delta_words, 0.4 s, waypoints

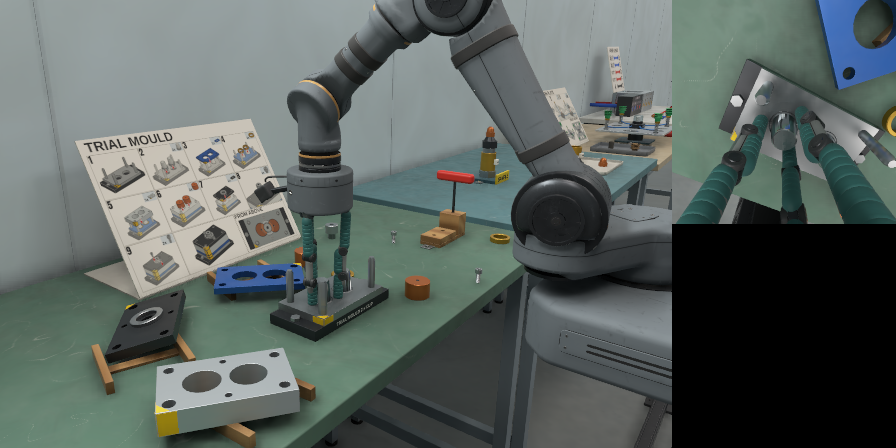R -26 364 811, 0 100 0, -52 0 86, 38. Base. Camera 411, 0 30 95, 100 1 0

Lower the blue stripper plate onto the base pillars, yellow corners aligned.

R left 2 up 51 away 2 tipaway 1 ccw 3 tipleft 2 open 10
